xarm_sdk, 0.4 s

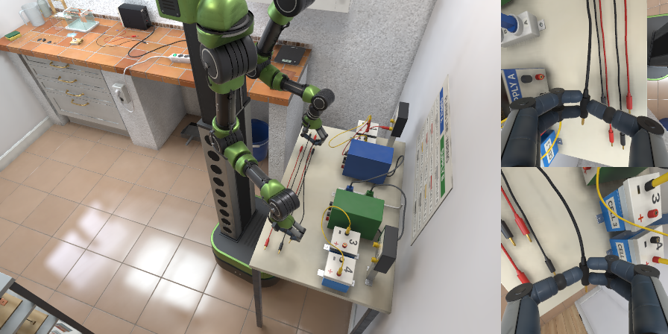R 351 -307 106, 44 10 -89, 90 -11 43, 5, tips 0 -11 127, 12 12 130, -12 11 130. L 244 172 106, 31 -14 -94, -94 7 -33, 5, tips 0 11 126, 12 -11 130, -12 -11 130. Base. Camera 531 -876 1180, -34 56 -76, 87 48 -4
right.set_servo_cartesian([350.7, -307.2, 106.1, 154.1, -8.1, 87.0])
right.set_gripper_position(34)
right.move_thumb(0.0, -10.7, 126.8)
right.move_index(11.5, 11.6, 129.8)
right.move_middle(-11.5, 11.3, 129.9)
left.set_servo_cartesian([244.2, 172.4, 106.1, -160.9, -6.2, -96.7])
left.set_gripper_position(35)
left.move_thumb(0.0, 11.2, 126.4)
left.move_index(11.5, -11.1, 129.8)
left.move_middle(-11.5, -11.0, 129.8)
base.move(0.0, 0.0, 0.0)

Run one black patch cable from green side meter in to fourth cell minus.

right.set_servo_cartesian([381.4, -330.3, 170.7, 142.4, -19.8, 77.0])
right.set_gripper_position(0)
right.move_thumb(0.0, 2.5, 118.5)
right.move_index(11.5, 0.3, 123.1)
right.move_middle(-11.5, -0.7, 123.4)
left.set_servo_cartesian([252.9, 124.7, 161.8, -152.8, -10.4, -114.8])
left.set_gripper_position(0)
left.move_thumb(0.0, -2.3, 117.5)
left.move_index(11.5, 0.9, 123.5)
left.move_middle(-11.5, 1.0, 122.5)
base.move(0.1, 0.1, 0.0)
